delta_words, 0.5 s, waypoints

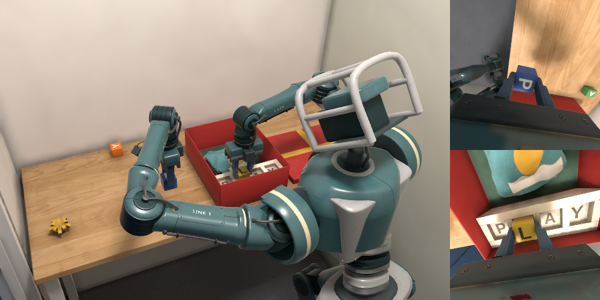R 72 927 1079, -1 100 0, 91 1 40, 39. L -151 849 961, 0 100 0, -39 0 92, 39. Base. Camera 1033, 1 61 79, 100 -2 0

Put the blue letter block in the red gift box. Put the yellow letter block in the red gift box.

R up 10 open 11 L right 4 away 2 close 6 B500500500
